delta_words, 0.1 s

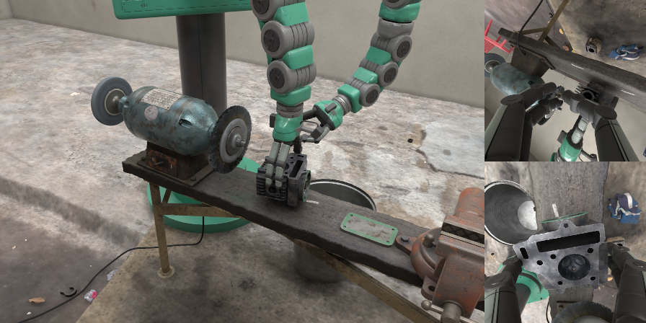R 107 532 820, 1 100 2, -50 2 -87, 121, tips 0 -70 146, 12 67 147, -12 70 146. L 153 541 987, -80 39 -45, 60 44 -67, 3, tips 0 4 144, 12 -21 146, -12 -11 144. Camera 1059, 0 53 85, 100 0 0

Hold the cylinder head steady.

R left 1 up 4 cw 18 close 15t500527505i500478504m500476504 L right 0 close 3t500491496i500500500m500511495
